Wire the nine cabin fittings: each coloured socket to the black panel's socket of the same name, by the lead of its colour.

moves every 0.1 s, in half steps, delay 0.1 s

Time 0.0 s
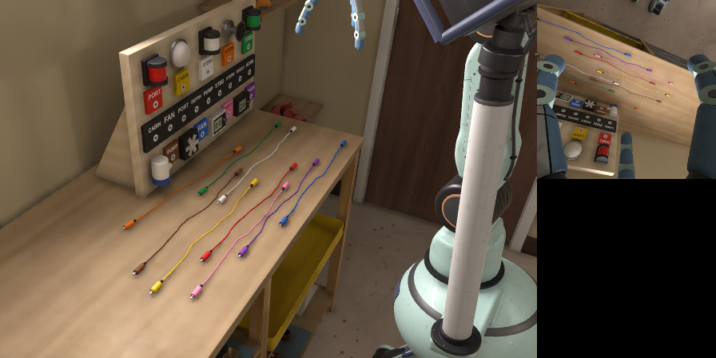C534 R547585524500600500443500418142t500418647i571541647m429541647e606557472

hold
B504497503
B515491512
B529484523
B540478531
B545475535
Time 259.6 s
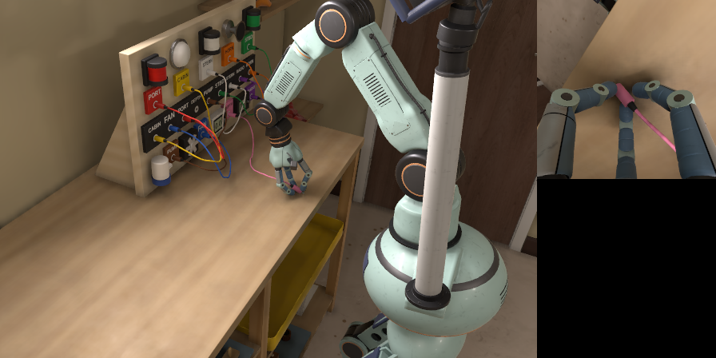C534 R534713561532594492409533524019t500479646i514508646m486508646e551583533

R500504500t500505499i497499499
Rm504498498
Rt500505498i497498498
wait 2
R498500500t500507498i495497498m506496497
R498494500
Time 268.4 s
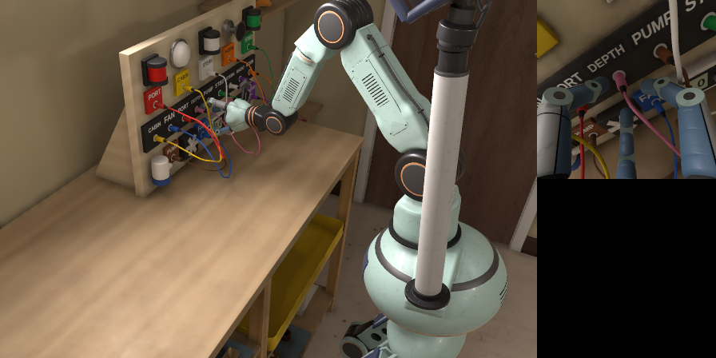C534 R472675599419524554545583532041t500469648i524514647m476514647e551584536

R575482459t500503499
R569472459
R563460461
R558450471
R558444483t500495500i504503500m496502500
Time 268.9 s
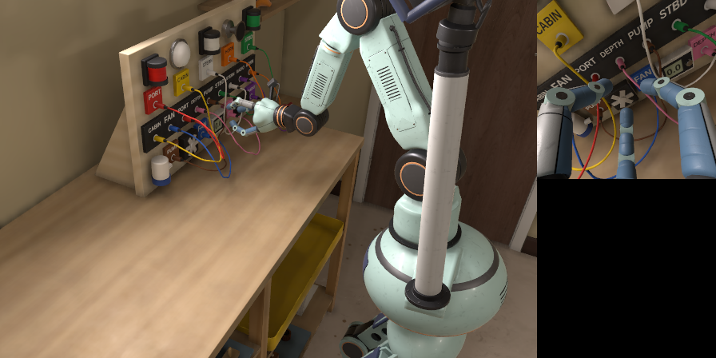C534 R491667588419524554545583532039t500473647i524514647m476514647e561574529

R564442495t500494500i505503500
R566448503
R542470505
R512490502
hold
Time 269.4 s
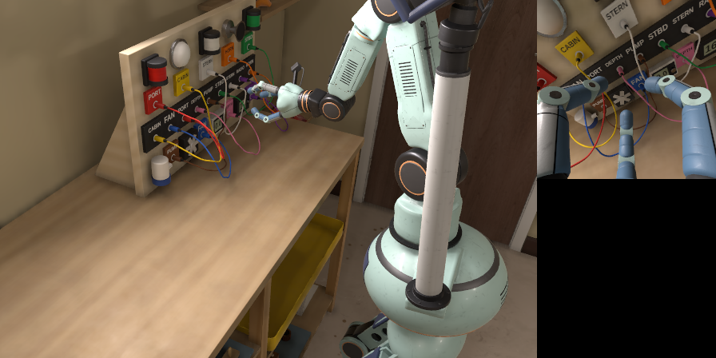C534 R505656587419524554545583532049t500467647i528517647m472516647e576564519

hold
hold
hold
hold
hold
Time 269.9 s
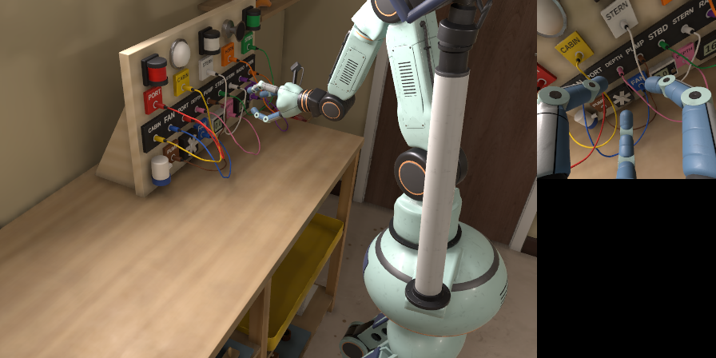C534 R505656587419524554545583532049t500467647i528517647m472516647e576564519

hold
hold
hold
hold
hold
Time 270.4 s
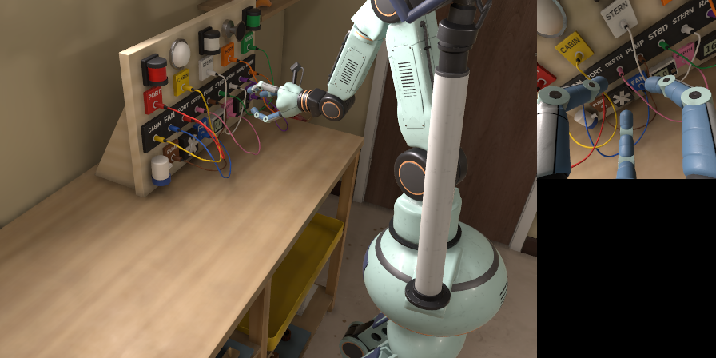C534 R505656587419524554545583532049t500467647i528517647m472516647e576564519

done
